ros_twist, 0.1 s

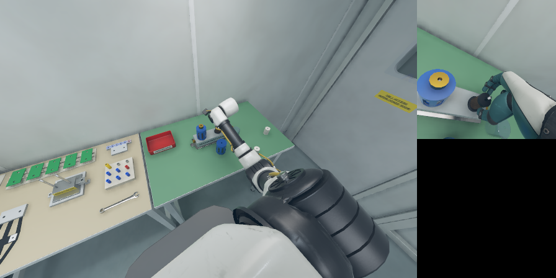R 522 -433 118, 0 1 -100, 91 -42 0, 39, tips 15 19 124, 24 73 125, 7 73 125, -10 41 64, -22 39 57. Base. Head -34 50. Camera 55 -49 701, 53 -36 -77, -56 -83 0

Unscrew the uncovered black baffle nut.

twist: {linear: {x: 0.000, y: 0.000, z: 0.000}, angular: {x: 0.01, y: -0.06, z: -2.21}}
gripper: {position: 0.039}
thumb: {thumb_x: 0.000, thumb_y: 0.000, thumb_z: 0.000}
index: {index_x: 0.000, index_y: 0.000, index_z: 0.000}
middle: {middle_x: 0.000, middle_y: 0.000, middle_z: 0.000}
ring: {ring_x: 0.000, ring_y: 0.000, ring_z: 0.000}
little: {little_x: -0.003, little_y: -0.001, little_z: 0.015}
cmd_vel: {linear: {x: 0.000, y: 0.000}, angular: {z: 0.00}}
head: {pan: 0.00, tilt: 0.00}
